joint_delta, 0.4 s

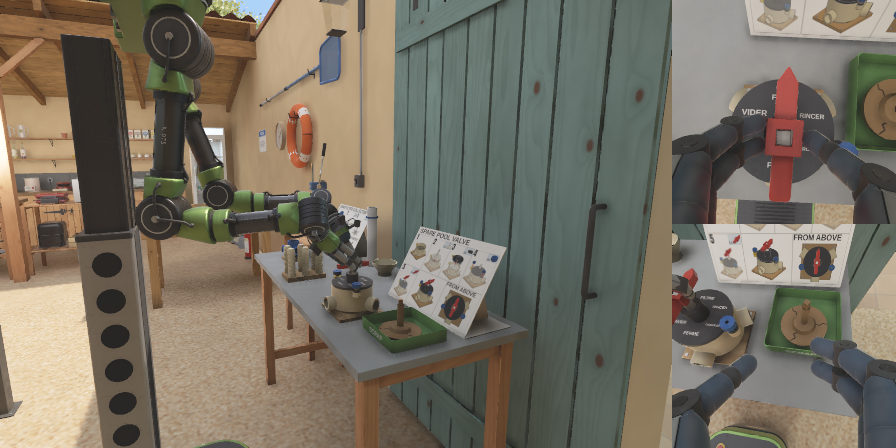R joints 21 -16 111 56 -86 42, 482 -219 1039, 68 14 -71, 20 -98 0, 48, tips 0 -33 145, 12 32 146, -12 32 147. L joints -20 12 79 35 -62 91, 597 -5 982, 39 0 -92, -3 -100 -1, 33, tips 0 26 145, 12 -24 146, -12 -24 147. Torso joints 836. Base. Camera 47 -1151 1329, 39 91 -17, 92 -40 -1

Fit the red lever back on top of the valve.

R500499501500500500501i500501500m500500500 L508438642491443519528t500514501i500485501m500485500 B500500500
